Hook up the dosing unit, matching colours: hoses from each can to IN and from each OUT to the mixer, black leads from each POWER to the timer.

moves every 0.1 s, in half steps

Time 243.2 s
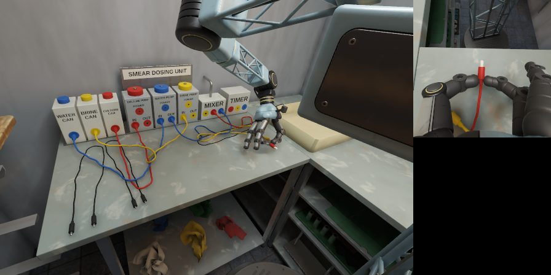C535 R582624416511580441406489468007t500482658i530598675m500512660r470604671e502511387

R442498443500552500500t500508496i500497501m500489494r500491504
R433502445500556500500t500509495m500487493r500493503e488472499
R423500448498554499500t500510494m500485491
R418498453498552499500t500511493m500483490
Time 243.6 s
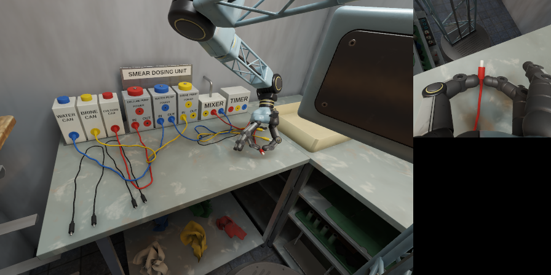C535 R567624404489580441401491507007t500482658i530595676m500512660r470595676e498505386

R414496458498550499500t500512493m500482489
R413494464498548499500
R412492466500546500500t500512492e473458479
R410490467500542500500e469458472
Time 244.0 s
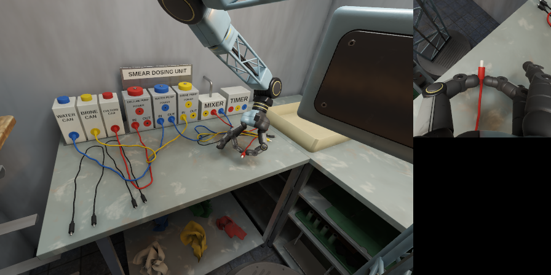C535 R548622396469580449410492542007t500482658i530595676m500512660r470595676e493495382

R409490469500540500500
R408492473498538499500
R409492475498536499500e472454469
R406492479498534499500e471454464
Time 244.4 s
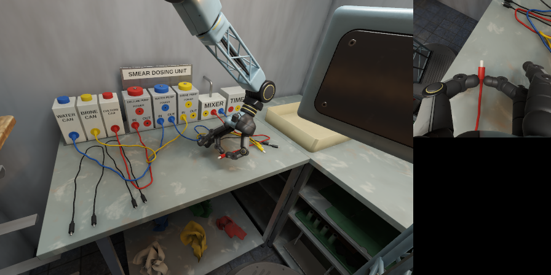C535 R527621391456580459426493566007t500482658i530595676m500512660r470595676e486484375

R405492483500532500500e471452462
R405492489500532500500e477452466
R406492493500532500500e477452464
R403490497500534500500e481452465
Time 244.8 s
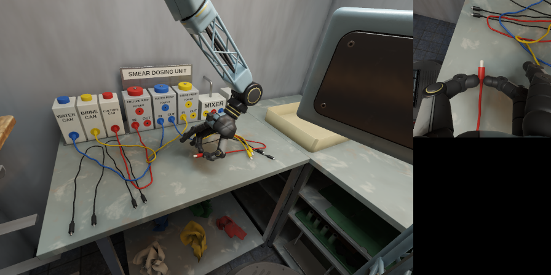C535 R506619388448580471444494583007t500482658i530595676m500512660r470595676e480474367

R404492499498534499500e480452463
R407492506498536499500e482452463
R407490512500538500500e487454467
R411492520500542500500e489460468
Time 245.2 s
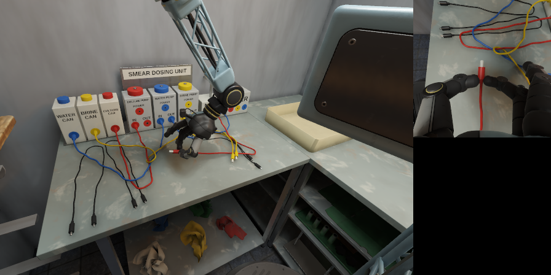C535 R485617390442580485469495595007t500482658i530595676m500512660r470595676e477464360

R414494529500548500500e490462470
R422496538501552498500e493462475
R431498544501554498500e494468477
R439498551500556500500e495476480
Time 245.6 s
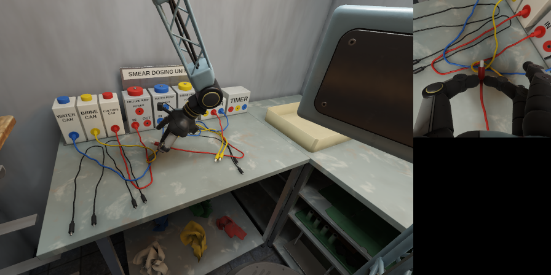C535 R468616398442581507507496600007t500482658i530595676m500513660r470595676e476456355

R447500553500558500500e494482477
R453500559500560500500e494486479
R461502562500560500500e492492479
R468506568501558498500e491502481
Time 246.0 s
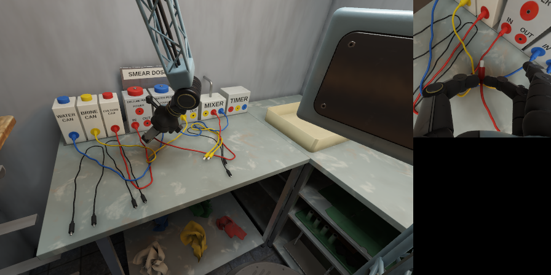C535 R457617411449581530549498587007t500482658i530595676m500513661r470595676e475453352

R471512571501558498500e488514478
R474520574502556499500
R477526572502554501500
R480530563500546500500
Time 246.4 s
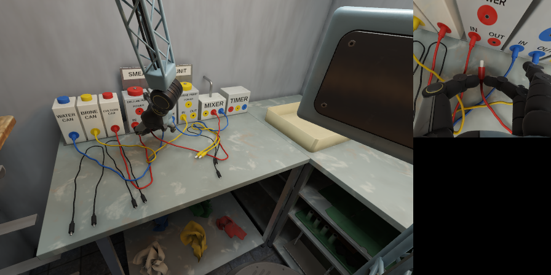C535 R453620425464581546577498564007t500482658i530595676m500513661r470595676e473457349

R485532552501536498500
R490524535502522499500
R495514517502510499500
R500504508t500511493i500499501m500484491r500499501
